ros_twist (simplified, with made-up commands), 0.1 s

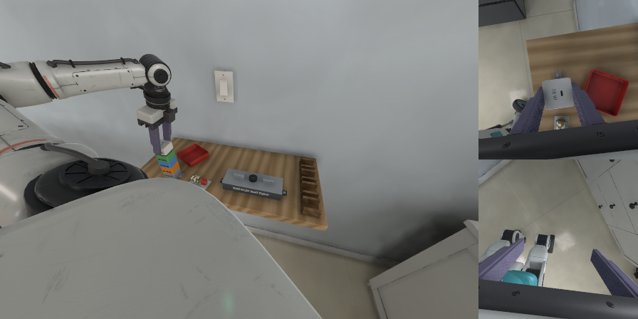R 295 -230 229, 0 0 -100, 0 -100 0, 128. L 166 623 146, -16 21 -96, 77 64 1, 49. Base. Head 55 40. Camera 119 68 483, 44 63 -64, 82 -58 0

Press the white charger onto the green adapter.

right_twist: {linear: {x: 0.000, y: 0.000, z: 0.000}, angular: {x: 0.00, y: 0.00, z: 0.00}}
right_gripper: {position: 0.128}
left_twist: {linear: {x: -0.001, y: -0.001, z: -0.031}, angular: {x: 0.00, y: 0.00, z: 0.00}}
left_gripper: {position: 0.039}
cmd_vel: {linear: {x: 0.000, y: 0.000}, angular: {z: 0.00}}
head: {pan: 0.00, tilt: 0.00}
